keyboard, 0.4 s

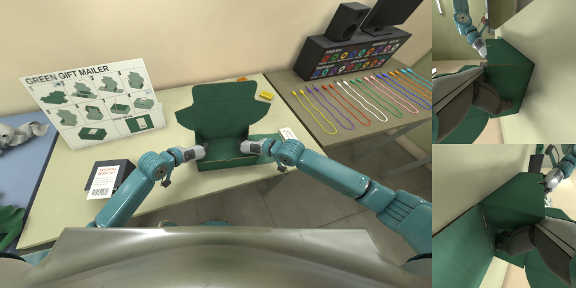R 135 544 361, 0 65 76, -100 5 -4, 0, tips 15 39 125, 21 52 126, 5 50 123. L -78 523 316, -2 70 71, -99 11 -13, 15, tips 15 -35 124, 21 -66 125, 4 -65 126. Base. Head 0 57. Camera 565, 0 84 54, 100 0 0

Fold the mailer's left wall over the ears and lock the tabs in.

L> x15 thumb 2 -17 -9 index 0 10 -4 middle 1 7 -3
